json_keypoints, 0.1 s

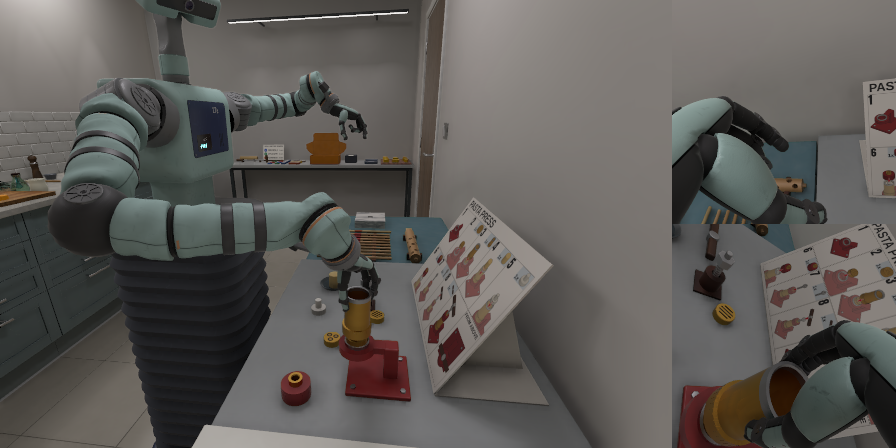R 475 -299 174, -1 0 -100, 62 78 0, 42, tips 13 12 105, 17 66 105, 3 66 106. L 437 200 441, 24 -43 -87, -87 -50 0, 34, tips 13 -7 105, 13 -71 105, 5 -36 62. Base. Camera 509 -828 499, -12 94 -32, 99 13 -2
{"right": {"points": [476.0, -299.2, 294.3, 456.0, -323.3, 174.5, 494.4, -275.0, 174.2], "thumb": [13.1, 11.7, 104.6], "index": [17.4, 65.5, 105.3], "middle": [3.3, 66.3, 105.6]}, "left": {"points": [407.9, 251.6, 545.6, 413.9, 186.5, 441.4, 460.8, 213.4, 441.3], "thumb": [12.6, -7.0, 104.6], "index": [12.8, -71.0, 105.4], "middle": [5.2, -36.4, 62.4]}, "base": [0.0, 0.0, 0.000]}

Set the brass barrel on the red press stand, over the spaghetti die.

{"right": {"points": [474.9, -298.5, 294.7, 460.4, -317.3, 174.7, 489.6, -280.6, 174.6], "thumb": [14.0, 28.7, 102.3], "index": [17.0, 54.0, 103.4], "middle": [3.6, 59.9, 104.3]}, "left": {"points": [408.5, 251.7, 545.3, 414.4, 186.7, 441.0, 461.3, 213.6, 440.9], "thumb": [12.7, -7.1, 104.6], "index": [12.8, -71.2, 105.4], "middle": [5.2, -36.2, 61.8]}, "base": [0.0, -0.1, 0.000]}
